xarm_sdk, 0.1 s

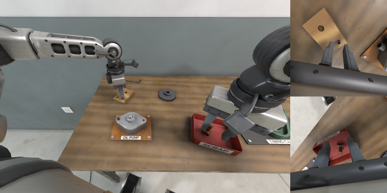R 306 -114 951, 0 0 -100, 26 96 0, 40. L 428 253 878, 0 0 -100, -81 -58 0, 22. Base. Head 19 44. Camera 118 26 1210, 68 23 -70, 32 -95 0
right.set_servo_cartesian([305.9, -113.6, 950.6, 180.0, -0.1, 164.7])
right.set_gripper_position(312)
left.set_servo_cartesian([427.7, 252.9, 878.1, -179.8, -0.1, -54.5])
left.set_gripper_position(168)
base.move(0.0, 0.0, 0.0)
head.move(18.6, 44.1)

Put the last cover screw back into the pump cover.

right.set_servo_cartesian([305.9, -113.6, 950.7, 180.0, -0.1, 164.7])
left.set_servo_cartesian([427.9, 252.9, 876.7, -179.9, 0.0, -51.6])
